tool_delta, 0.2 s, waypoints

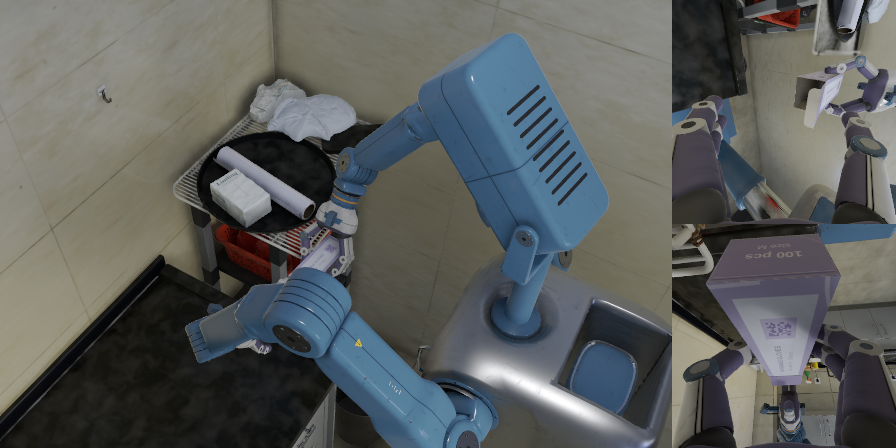R 0 1223 950, -32 81 -50, 84 0 -54, 51, tips 0 -36 145, 12 32 146, -12 32 147. L -91 1207 807, 41 65 64, 35 -76 55, 126, tips 0 75 145, 12 -74 147, -12 -74 147. Camera 2338, 2 75 66, 100 -3 0

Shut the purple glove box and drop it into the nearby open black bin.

R500500500500500500485t500509498i500493499m500492499 L501494507499501501500
